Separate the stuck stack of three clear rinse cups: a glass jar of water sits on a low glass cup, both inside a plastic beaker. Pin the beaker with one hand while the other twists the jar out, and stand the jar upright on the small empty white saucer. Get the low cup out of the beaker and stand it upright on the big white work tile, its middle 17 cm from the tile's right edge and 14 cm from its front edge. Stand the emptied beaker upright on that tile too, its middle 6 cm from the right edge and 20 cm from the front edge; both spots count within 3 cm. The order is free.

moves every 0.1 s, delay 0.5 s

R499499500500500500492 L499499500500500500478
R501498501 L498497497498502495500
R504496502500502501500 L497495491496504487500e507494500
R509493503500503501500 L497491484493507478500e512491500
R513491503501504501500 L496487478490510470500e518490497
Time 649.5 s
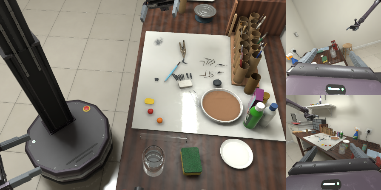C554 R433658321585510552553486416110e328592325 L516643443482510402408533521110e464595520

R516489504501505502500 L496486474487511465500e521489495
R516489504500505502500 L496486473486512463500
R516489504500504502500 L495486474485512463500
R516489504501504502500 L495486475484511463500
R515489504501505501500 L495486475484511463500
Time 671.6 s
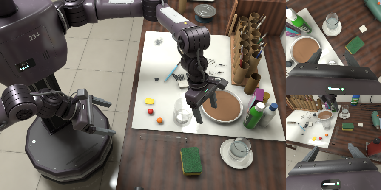C554 R478681361575564516521501402099e365660315 L559694375530591473431501427070e513642461

hold
hold
L499499500
hold
hold
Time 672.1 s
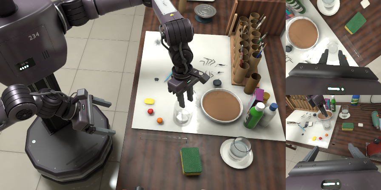C554 R479681361575564516521501402099e365660315 L543696388518596480426500433025e512634471

hold
hold
L500499500
hold
hold
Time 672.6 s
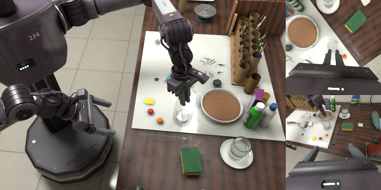C554 R479681361575564516521501402099e365660315 L543696388517597481426500433013e512633471

hold
L499509501502500502500e501498490
L499520502506500505500e501496483
L499528501508500507500e500492476
L499531500509500508500e499491470
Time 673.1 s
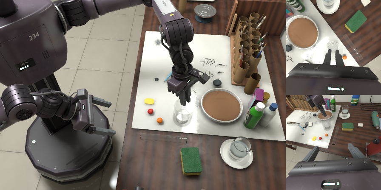C554 R479681361575564516521501402099e365660315 L543696388517597481426500433013e512633471

L499530500509500507500e498493467
L498529500508500506500e498498466
L498523500505500504500e498501475
L498517501502500502500
L499512501
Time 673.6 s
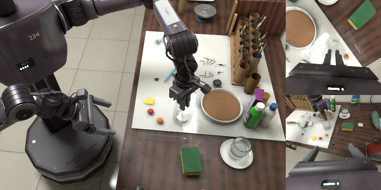C554 R479681361575564516521501402099e365660315 L543706388508599490426500433013e512631465

L499508501
L499504500
hold
hold
hold
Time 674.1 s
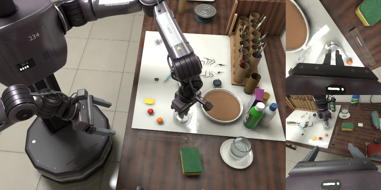C554 R479681361575564516521501402099e365660315 L543719388500600500426500433013e511630453

L498499501500500500512
hold
hold
hold
hold
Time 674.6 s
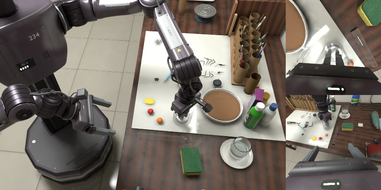C554 R479681361575564516521501402099e365660315 L543721388500600500426500433013e512631452

hold
L499498500
hold
hold
hold
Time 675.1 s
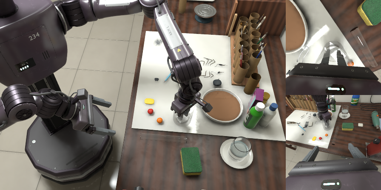C554 R479681361575564516521501402099e365660315 L543721388500600500426500433023e512631452

L499491501
L499481501499500499500
L499469501496500497500
L499460501493500494500
L499455501491500492500e497484527
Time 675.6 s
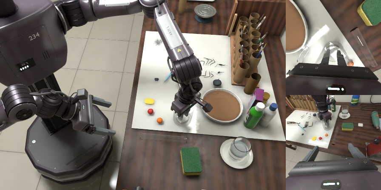C554 R479681361575564516521501402099e365660315 L543721388500600500426500433023e512631452

L497454503490500491500e495483530
L493463513491500492500e495493537
L489475526494500494500e495505543
L485489537497500497500e494513544
L482501543e492518543
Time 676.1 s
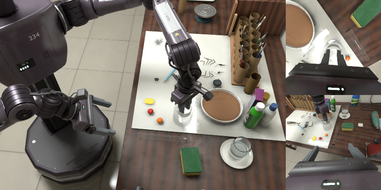C554 R479681361575564516521501402099e365660315 L543706388506600493426500433023e511627459

L483508541501500501500e491519537
L485511537502500502500e490513529
L487519529504500503500e494508515
L491530519507500506500e501501498
L495540511510500508500
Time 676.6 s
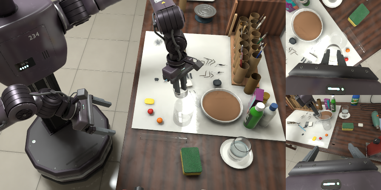C554 R479681361575564516521501402099e365660315 L538693401517597481426500433023e508626483

L497542504510500508500
L498537501509500507500
L499528500506500505500
L498518500503500503500
L498510501
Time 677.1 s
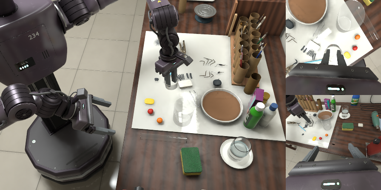C554 R479681361575564516521501402099e365660315 L532707417509599490426500433023e505632493

L499505501
L499501500
hold
hold
L499499500500500500490
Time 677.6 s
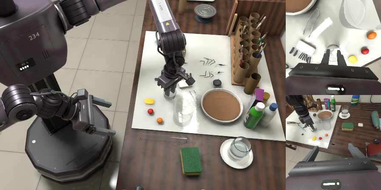C554 R479681361575564516521501402099e365660315 L531721417500600500426500433023e508630484

hold
hold
hold
hold
hold
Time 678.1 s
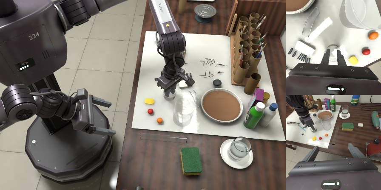C554 R479681361575564516521501402099e365660315 L531722417500600500426500433023e508631484

hold
hold
L499498500
L499491500
L499482500
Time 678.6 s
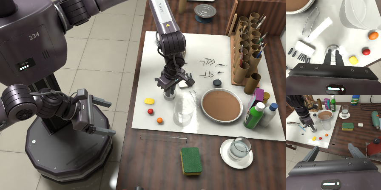C554 R479681361575564516521501402099e365660315 L531722417500600500426500433013e508631484

L498474500
L498472501
L499481500
hold
hold
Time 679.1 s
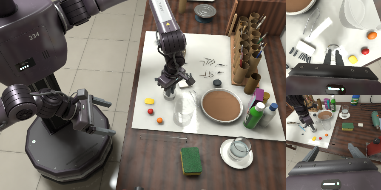C554 R479681361575564516521501402099e365660315 L531720417500600500426500433013e508630484

hold
L500485499494500495540
L501470498489500490540
L501464498487500488540e489513530
L502467498487500489540e488510527
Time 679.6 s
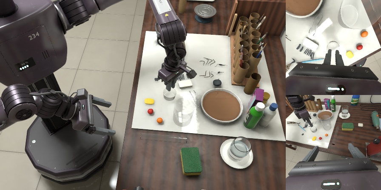C554 R479681361575564516521501402099e365660315 L531711417500600500426500433013e507629485

L502472497489500491540e490509520
L501478497492500493540e493507513
L499488498496500496539e496501507
hold
hold
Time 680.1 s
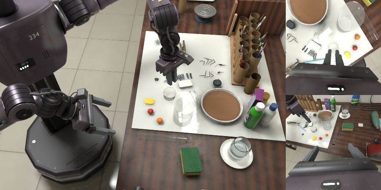C554 R478681361575564516521501402099e365660315 L533698416516597482426500433026e502634499

L499499501500500500500
hold
hold
hold
hold
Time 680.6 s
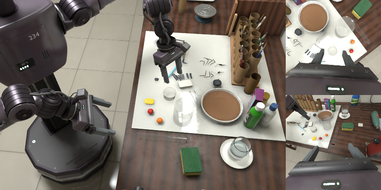C554 R479681361575564516521501402099e365660315 L533692415523594475426500433075e500637502

hold
hold
hold
hold
hold
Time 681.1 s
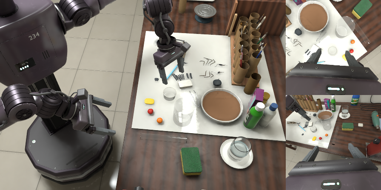C554 R479681361575564516521501402099e365660315 L533692415523594475426500433080e500637502

hold
hold
hold
hold
hold
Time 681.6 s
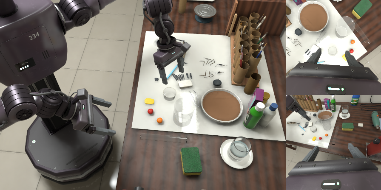C554 R479681361575564516521501402099e365660315 L533692415523594475426500433080e500637502

hold
hold
hold
hold
hold
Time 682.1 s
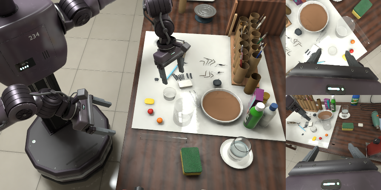C554 R479681361575564516521501402099e365660315 L533692415523594475426500433080e500637502

done
